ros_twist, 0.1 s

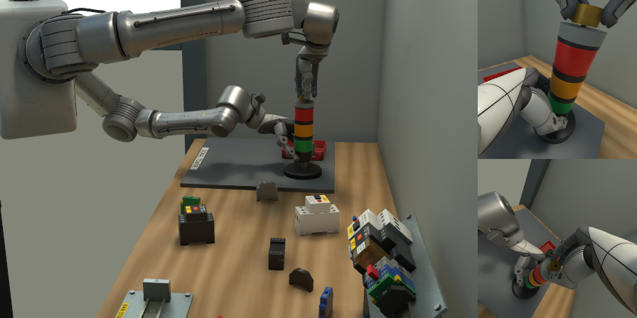R 728 -74 231, 0 -1 -100, 36 93 -1, 20, tips 16 32 134, 26 69 136, 7 69 136, -11 63 131. L 726 -73 65, 22 -66 -72, -94 -33 1, 40, tips 14 -24 133, 25 -79 135, 8 -81 136, -11 -73 132. Base. Camera -207 -1614 656, 41 85 -32, 90 -44 -1

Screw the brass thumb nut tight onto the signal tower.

right_twist: {linear: {x: 0.000, y: 0.000, z: 0.000}, angular: {x: 0.07, y: -0.05, z: -1.38}}
right_gripper: {position: 0.006}
right_thumb: {thumb_x: 0.000, thumb_y: 0.000, thumb_z: 0.000}
right_index: {index_x: 0.000, index_y: 0.000, index_z: 0.000}
right_middle: {middle_x: 0.000, middle_y: 0.000, middle_z: 0.000}
right_ring: {ring_x: 0.000, ring_y: 0.000, ring_z: 0.000}
left_twist: {linear: {x: 0.000, y: 0.000, z: 0.000}, angular: {x: 0.00, y: 0.00, z: 0.00}}
left_gripper: {position: 0.025}
left_thumb: {thumb_x: 0.000, thumb_y: 0.000, thumb_z: 0.000}
left_index: {index_x: 0.000, index_y: 0.000, index_z: 0.000}
left_middle: {middle_x: 0.000, middle_y: 0.000, middle_z: 0.000}
left_ring: {ring_x: 0.000, ring_y: 0.000, ring_z: 0.000}
cmd_vel: {linear: {x: 0.000, y: 0.000}, angular: {z: 0.00}}
